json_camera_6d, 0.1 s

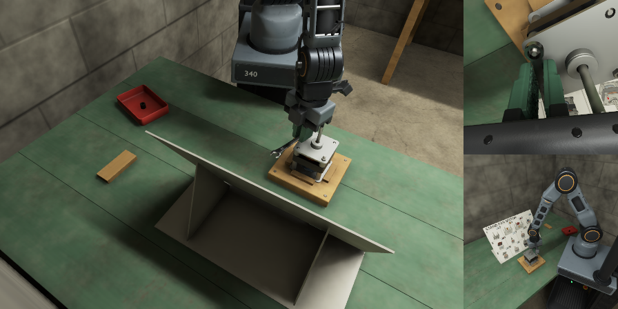R 168 -52 789, -2 67 74, 64 57 -51, 10. Base. Camera 1465, 1 -67 -74
{"arm": {"position": [0.168, -0.052, 0.789], "rotation": [0.764, -0.470, 0.442, 0.645, 0.573, -0.506], "gripper": 0.010}, "base": [0.000, 0.000, 0.000]}

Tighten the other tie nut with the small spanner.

{"arm": {"position": [0.168, -0.052, 0.789], "rotation": [0.763, -0.471, 0.443, 0.646, 0.572, -0.504], "gripper": 0.000}, "base": [0.000, 0.000, 0.000]}
